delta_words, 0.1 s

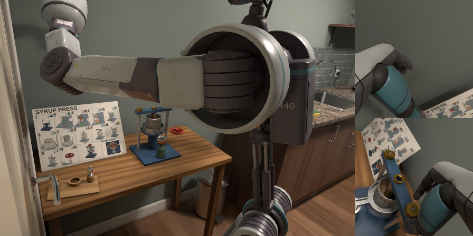R -17 423 1280, 0 100 1, -98 0 21, 30, tips 21 22 153, 22 92 154, 9 54 93. L -467 88 1133, 0 100 -1, 56 -1 -83, 119, tips 21 14 152, 30 -130 154, 6 -130 154. Base. Camera 705, 3 37 93, 100 -8 0

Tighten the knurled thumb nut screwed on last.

R up 1 tipaway 0 close 1t500500500i500500501m500501499 L right 1 up 1 near 1t500500500 B500500500
